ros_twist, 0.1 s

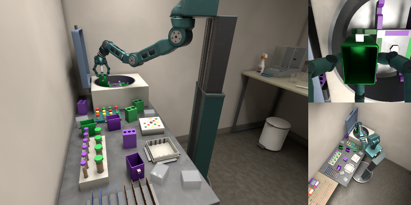R 621 -322 236, 1 -1 -100, -98 21 -1, 61, tips 0 -40 152, 35 20 152, -32 18 152. Base. Camera 222 957 610, -1 -91 -42, -100 0 3

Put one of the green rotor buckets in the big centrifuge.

twist: {linear: {x: 0.000, y: -0.002, z: -0.041}, angular: {x: 0.00, y: 0.00, z: 0.00}}
gripper: {position: 0.047}
thumb: {thumb_x: 0.000, thumb_y: 0.000, thumb_z: 0.000}
index: {index_x: 0.000, index_y: 0.000, index_z: 0.000}
middle: {middle_x: 0.000, middle_y: 0.000, middle_z: 0.000}
cmd_vel: {linear: {x: 0.000, y: 0.000}, angular: {z: 0.00}}
